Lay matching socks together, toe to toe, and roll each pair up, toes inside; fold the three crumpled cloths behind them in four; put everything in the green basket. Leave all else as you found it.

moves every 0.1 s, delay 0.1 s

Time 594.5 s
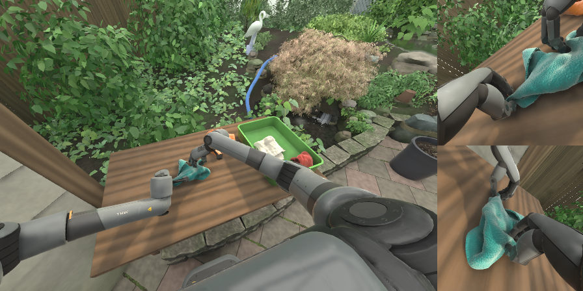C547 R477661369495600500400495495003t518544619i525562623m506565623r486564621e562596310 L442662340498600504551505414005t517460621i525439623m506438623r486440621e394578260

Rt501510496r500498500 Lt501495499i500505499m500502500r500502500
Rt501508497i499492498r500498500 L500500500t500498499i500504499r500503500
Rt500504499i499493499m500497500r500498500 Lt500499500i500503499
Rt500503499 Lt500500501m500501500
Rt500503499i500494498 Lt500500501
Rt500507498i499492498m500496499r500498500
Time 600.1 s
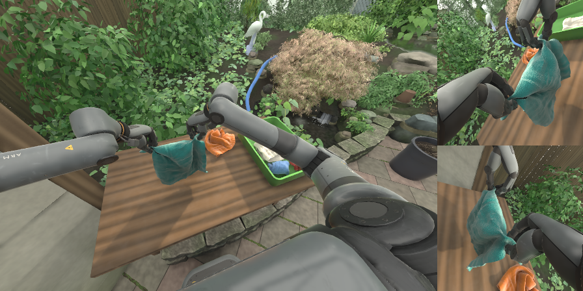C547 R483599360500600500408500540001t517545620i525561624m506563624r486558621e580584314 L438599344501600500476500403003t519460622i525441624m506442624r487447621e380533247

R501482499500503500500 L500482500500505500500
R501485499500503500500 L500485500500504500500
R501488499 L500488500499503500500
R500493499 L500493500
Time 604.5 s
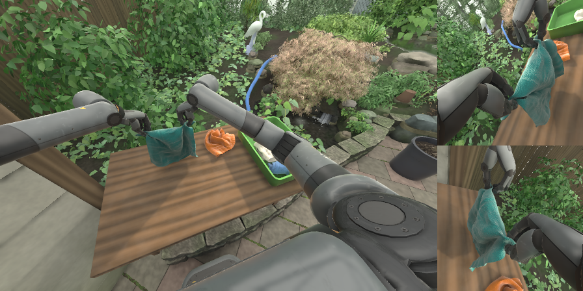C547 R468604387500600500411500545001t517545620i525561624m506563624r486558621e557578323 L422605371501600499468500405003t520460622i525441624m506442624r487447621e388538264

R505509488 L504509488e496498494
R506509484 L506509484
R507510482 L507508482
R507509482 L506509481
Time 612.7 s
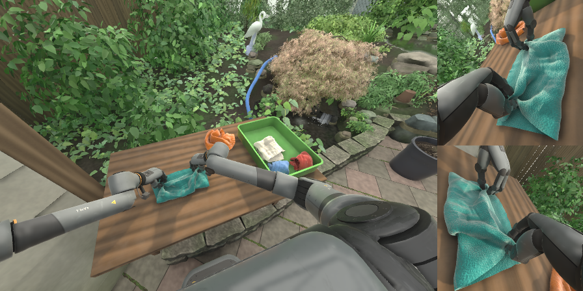C547 R477660360496600502410495543001t517544621i525561624m506562624r486558621e574602300 L432661339502600504458504409003t520461623i525440625m506442624r487446621e384567250

Rt500494501i500498499m500499500r500504500 Lt497507501i500499500
Rt500487502i500502500m500502500r499506500 Lt497510501i500496500m500494501r499493500
Rt499487503m500501501 Li500498500m500496500r500497500
Rt499485502i501506501m500505501r499506500 Lt498512501i501494500m500493500r500495500
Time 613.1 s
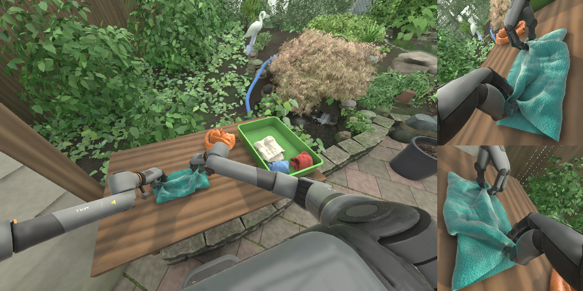C547 R477660360496600502410496543008t517537622i525561624m506562623r486562621e574602300 L432661339502600504458504409013t517467623i525437625m506438625r486437621e384567249

R500502500t499487502r500503500 Lt499510501i500496500m500495500r500498500
Rt500484501i501509501m500509501r500504500 L501502501t499513500i501493500m500492500r500495500
R500502500499500499500m500506501r500501500 L501502501499500500500r500497500
Rt500486500i501509500m500509501r500504500 Lt500512500i501492500m500493500r500495500
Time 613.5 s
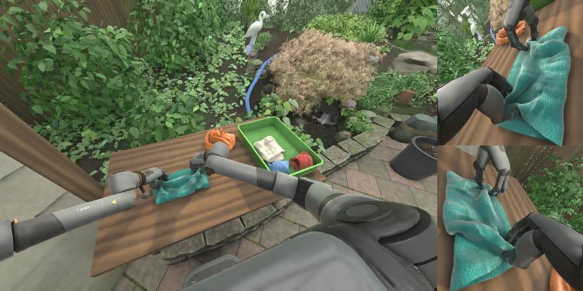C547 R477660360496600502410496543024t517527623i525567625m506567624r486567621e574602300 L432661340502600503458504409026t516474623i525432624m506431624r486433621e384567250

R500503499500500499500i501507500m500507501 Lt500512500i501492499m500493500r500496500
Rt499488500i501508500m500508500r500505500 L500501499499500501500t500511500i501493499m500494500r500496500
Rt500489500i501508500m500509500r500505500 Lt500511500i501493500m500494500r500495500
R500502500499500499500 L501501500t500504501r500498500e501497505
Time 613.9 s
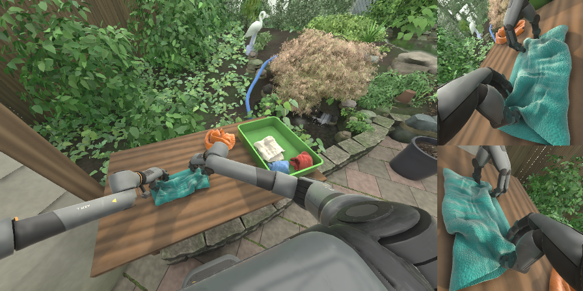C547 R477660360497600502410497543040t517518623i526574625m506575625r485571621e574602300 L432661340501600502458503409043t516483623i526424624m506424624r485428621e384567251

R500502500t500490501i501507500m500501500r500505500 Lt500498501i500499501m500499501r500501500e501497505
Rt500497501i500503500m500499500r500501500 L500501501r500499500
Rt500510500i500495500m500496500r500498500 Lt501494500i500503500m500501500r500500499
Rt501518498i499490499m500496499 L500502500499500500500t501497500i500502500r500498500
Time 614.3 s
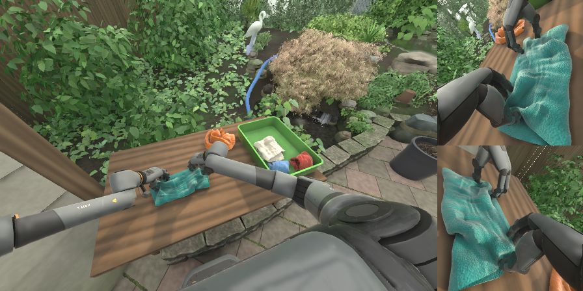C547 R477660360498600501410498543049t517513624i527579624m506578625r485575621e573602301 L432661340501600502458502409045t516483623i526422625m506422625r485427621e384565252

Rt501518497i499490499m500496499 Lt500501500i500499500m500499500r500496500
R499502500499500499500t501508499i500496500m500499500r500501500 L500501501t500505500i500497500m500497500r499493500
R499502500t500495501i500502501m500501501r500504500 L500501501i500498500m500498500r500495500
Rt499483502i501510501m500507501r499509500 Lt500509500i500495500m500495500r499494500
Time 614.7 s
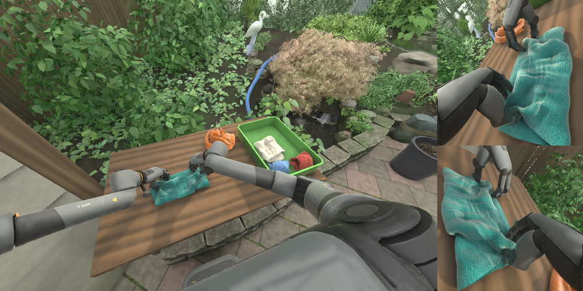C547 R477660360499600500410499543028t518528622i526571624m506575624r485573621e573602301 L432661340501600501458501409045t517483623i526421624m506421624r485422621e384565252

Rt499489502i500505501m500501500r500503500 Lt500507500i500497500m500497500r500498500
Rt499485501i501510500m500505500r499506500 Lt500511500i501492500m500492500r500495500
Rt499492500i500505500m500499500r500499500 L500501501499500500500t500508500i500496500m500496500r500499500
R500502500500500499500t500486500i501511500m500506500r500506500 Lt500512500i501491500m500492501r500495500
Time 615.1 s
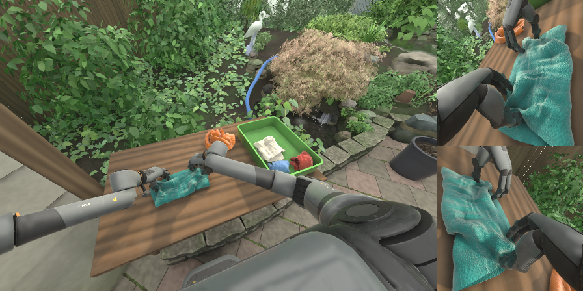C547 R477660360499600500410499543046t517516624i526578625m506579625r484580621e573602301 L432661340501600501458501409056t517488623i527417624m506416624r484417621e384565253

Rt500491500i501506500m500501500r500501500 Lt500509500i500495500m500495501r500498500
Rt500486500i501511500m500506500r499506500 L500501500t500511499i501492500m500492500r500495500
Rt500492499i501508500m500502500r500502500 Lt500509499
R499502500t500490499i501513499m500508500r499508500 Lt500509499i501492500m500492500r500495500
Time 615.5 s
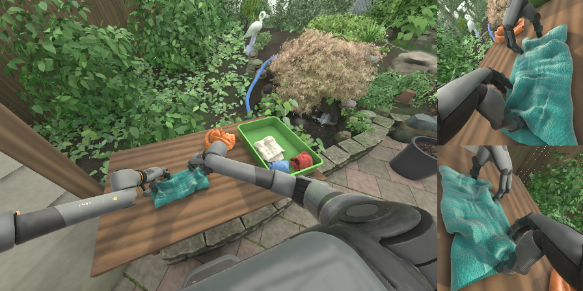C547 R477660360499600501410499543064t517504624i527586625m506583625r484583621e573602301 L432661340501600500458501409071t517498623i527410625m506410625r484413621e384564253

Rt500499500i501511499 Lm500494500
Rt500502501m500506500
Lt500492501i500503500m500501500r500503500
Rt500503500i500502499 Lt501480501i499511500m500506500
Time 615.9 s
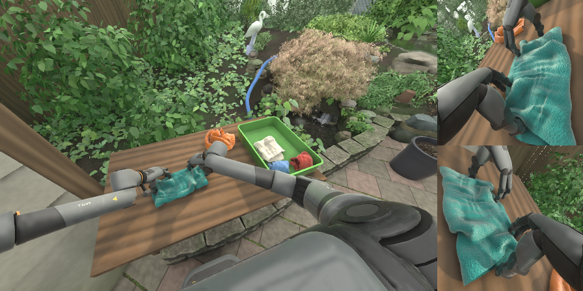C547 R477660360499600501410499543075t517501624i528596624m506591625r484590621e573602301 L432661340501600500458501409082t517504623i528405625m506405624r483409621e384564253

Rt500502500i500499500r500498500 Lt501470500i499516501m500510500
Rt500512500i499491501m500496499r500496500 Lt501473498i499515500m500510499r500502500
Rt501523499i499483501m500492499r500495500 Lt501485498i499510499m500509499r501506500
Ri499484501m500491499 L500502500i499509499m500509500r501512500
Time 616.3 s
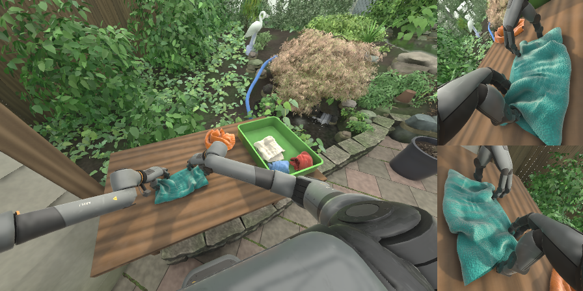C547 R476661360499600501410499543066t517508624i528593624m506590624r484588621e573602301 L433661340501600500458501409042t517476623i527420625m506415624r484413621e384564253

Rt501512499i499488500m500492500r501494500 Lm500509500r501513500
Rt500504499i499490499m500492500r501490500 Lt499503501i500504500r501510500
Rt500499499m500493500r501489500 Lm500504500r501507500
Rt499498500m500494500r501491500 Li500502500r500505500
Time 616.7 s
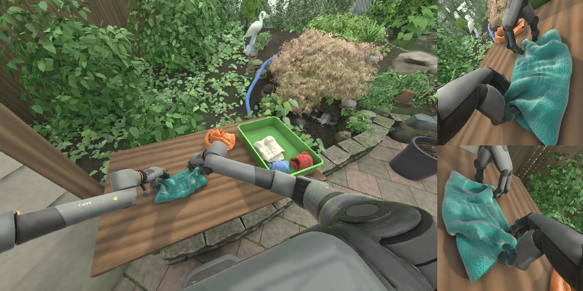C547 R476660360499600501410499543038t518525623i527580624m506579624r485579621e573602301 L433661340501600500458501409034t517475622i526425625m506424624r485427621e385564253

Rt499497500i500496500r501494500 Lt500502501m500502501
R501501500t499497501 Lt500503501r500502500
R501497500t500497501r500497500 L499498499i500502500r500502500
R501493500i500498500 L499493499t500502500m500502500
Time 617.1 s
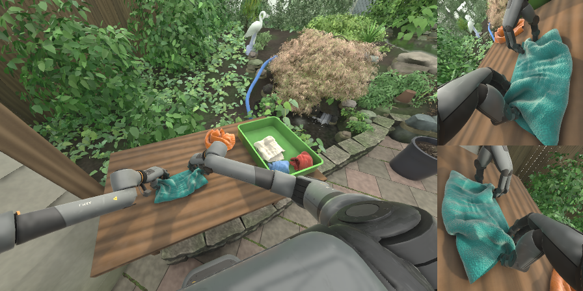C547 R476660360499600500410499543038t517521623i526577624m506575624r485572621e573602301 L433661340501600500458501409035t517477623i526425625m506426625r485431621e384564253

R500488500m500499500 L500488500i500502500r500502500
R500484500t500494500i500503501m500505501r499509500 L501484501
R500483500t500489500i501509501m500510501r499512500 L501483500
R500484500t500498500i500501500m500503500r499506500 L500484500
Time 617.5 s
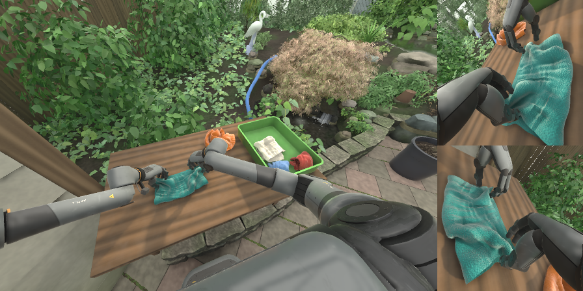C547 R477655360499600500410499544043t517518624i526577625m506577624r485574621e574601301 L433656340501600500458501409034t517478623i526428625m506428625r486433621e383561253

R502485500t500496500i500503500m500504500r499506500 L498486499499499501500t500503500i500497500m500498500r500496500
R506487499499501499500m500501500r500502500 L495488497499498501500t500501500i500499500m500499500
R511488499499502499500t500492500i501507500m500507500r499508500 L492488494500496500500t500507500i501494500m500493500r499489500
R515488499500502500500t500499500i500501500m500501500r500501500 L489488492500494499500t500502500i500499500m500498500r499494500
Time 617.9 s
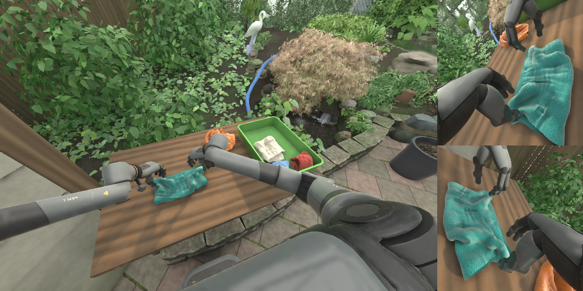C547 R478649359500600500410500544053t517512624i527582625m506582625r484582621e576599302 L431650339500600500461500408037t517480623i526426625m506426625r485430621e382556251

R519489498500502500500t500495500i500504500m500504500r500505500 L485489489500492500500t500507500i501494500m500494500r499491500
R522490498500503500500t500498500i500501500m500501500r500501500 L484489488500492500500t500501500i500499500m500499500r500498500
R522490498500503500500r500502500 L484490488500492500500t500506500i501495500m500495500r499494500
R521491498500503500500t500501500m500499500r500499500 L484492489500492500500t500501500i500499500m500499500r500499500
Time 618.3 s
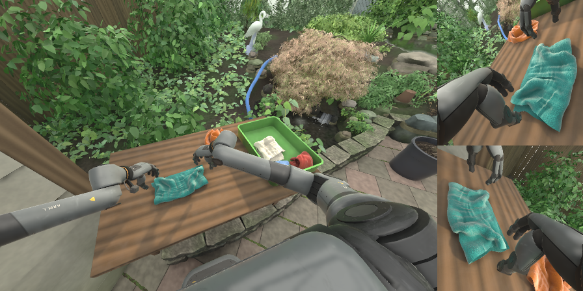C547 R487644359500600500412500548061t517508624i527585625m506586625r484586621e583598300 L425645335501600500471500404047t517485623i526421625m506421625r485421621e379553244

R518493499500503500500t500501500m500499500 L486493491500493500500t500502500i500499500
R514494500 L489494493500494500500
R508497499 L494496496
hold
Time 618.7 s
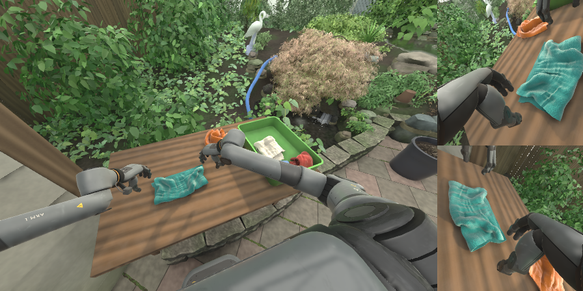C547 R494641358500600500414500551060t517508624i527585625m506585625r484585621e590596297 L419642331501600500481500402050t517487623i527420625m506420625r484420621e377552237

hold
R500500501
R500500500500501500500i500499500 L500501500500499500500t500501500i500499500m500499500r500499500
R498502499500505500500t500503500m500499500 L502502500500496500500
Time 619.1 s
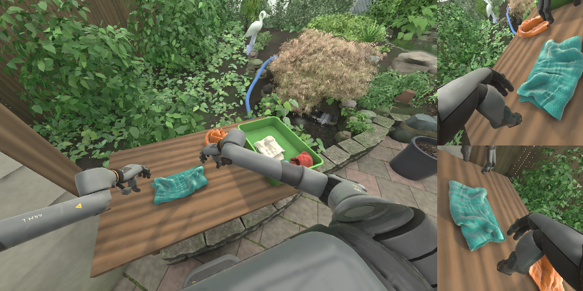C547 R494641358500600500414500551060t517508624i527585625m506585625r484585621e590595297 L419642331501600500481500402050t517487623i527420625m506420625r484420621e377551237

R494504498500511500500t500501500 L504504500500492500500
R492507498500515500500 L506506500500489500500t500501500i500499500m500498500r500498500
R491508498500517500500 L507507499501487500500i500499500
R490508497501518501500 L508508499501486500500t500502500i500498500m500498500r500498500
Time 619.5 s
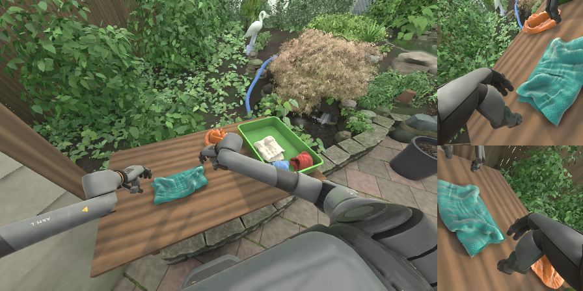C547 R492643358500600500424500565058t517510624i527585625m506584625r484585621e587599295 L421644331501600500494500400052t517488623i527419625m506419625r484419621e377555237

R490508496501518501500 L508508499501486500500
R490509497501518500500e482514491 L508508500501487500500t500502500i500498500m500498500r500498500
R490509498501518500500r500499500 L508508500500487500500m500499500r500499500
R490510497501518500500i500499500 L508509500500487500500t500502500i500498500m500498500r500498500
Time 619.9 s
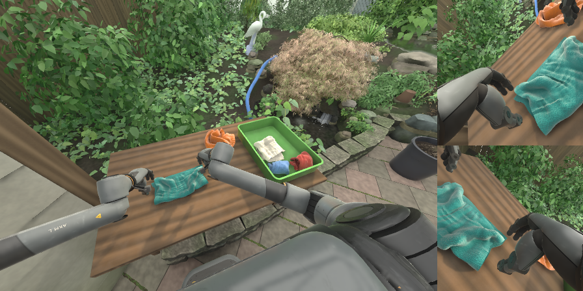C547 R487647357499600501445498583058t517510624i527585625m506584625r484585621e580607290 L425647331501600501515501401056t517489623i527417625m506417625r484417621e379563237

R490511497501517500500 L508511500501488501500i500499500m500499500r500499500e506515508
R491511497501513500500t500503500m500499500r500499500 L506511500501490501500t500502500i500498500m500498500r500498500
R493511498500508500500t500501500 L505510500500493500500
R496511499500504500500 L504511500500496500500
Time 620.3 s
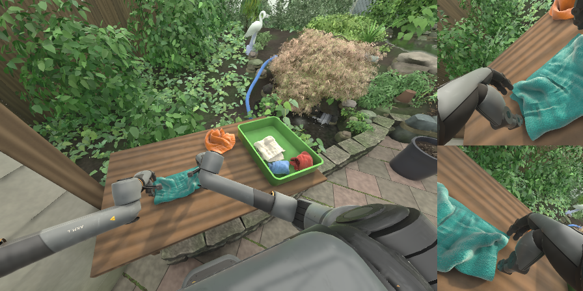C547 R483651355499600502465497594057t517511624i527584625m506584625r484584621e571612286 L427652331500600502531502405059t517491623i527415625m506415625r484415621e381569241

R498511499t500499500 L503512500
R498512499 L502512500
R498512499501500500500 L502512500
R499511499 L501512500
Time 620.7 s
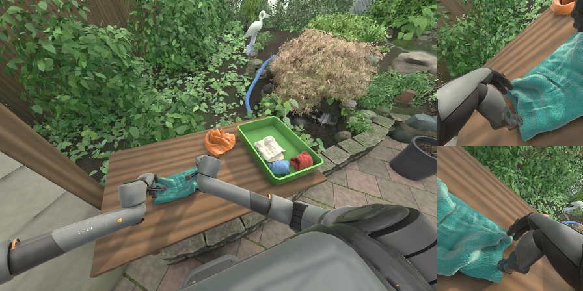C547 R482656355499600503467497594057t517510624i527584625m506583625r484584621e569613285 L429657331500600502533502406061t516492623i527415625m506415625r484414621e383573242

R499509499 L501510500
R500507500 L501507501
R500505500 L500505500501500500500
R501504500 L499504500
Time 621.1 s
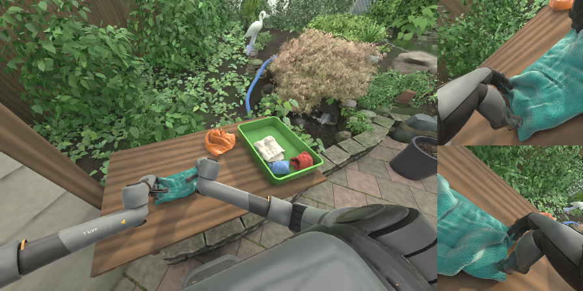C547 R482660355499600503467497594057t517510624i527584625m506583625r484584621e568613284 L429660331500600502533502406061t516492623i527415625m506415625r484414621e384576242

Rt500499500m500501500
R502503501 L498503499t501500501
R503503501r500501500 L497503499
R505503500 L496504499
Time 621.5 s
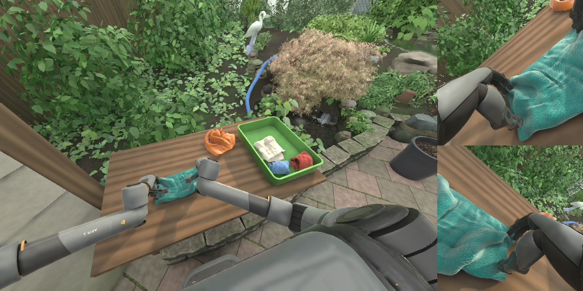C547 R482660355499600503467496594057t517510624i527584625m506584625r484584621e568614284 L429660331500600503533503406061t517492624i527415625m506415625r484414621e384576242

R505503500499500500500t499498500 L495504498
R505503501 L494504497
R505503501i500501499m500501500 L494504498499500501500t499499500i500501500m500501500r500503500
R504503501 L495504498t499494500i500504500m500502500r501506500
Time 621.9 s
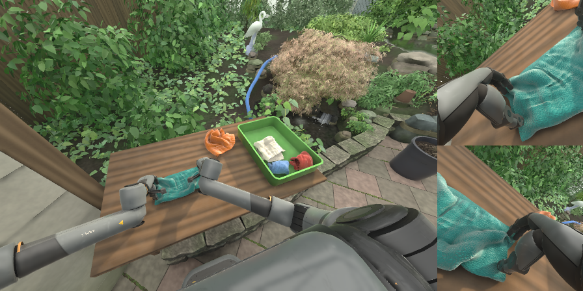C547 R483660355498600503467497594058t517509624i527584625m506584625r484584621e569613284 L427660331500600503533503406061t518492624i527415625m506415625r484415621e384576241

R503503501 L496504498t499490499i500507500m500503499
R503502501i500501500 L497504499500500500500t499489499m500503499
Rt498499499 Lt499493500m500503500r500504500
Lt499496500i500504500m500504500r500505500
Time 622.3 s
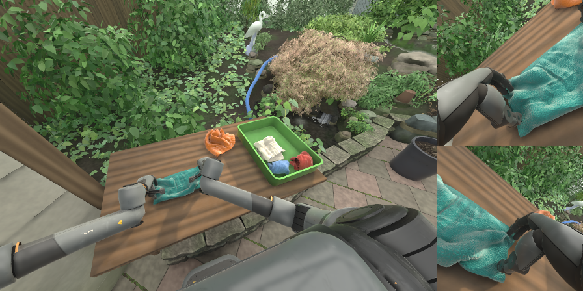C547 R485660355499600503467497594059t517509624i527585624m506585625r484584621e570613284 L426660331500600502533502406051t518486623i527420625m506418624r484420621e384575241

Lr500505500
Rt499499500 Lt500498500m500503500r500504500
Lm500502500r500503500
Ri500499501
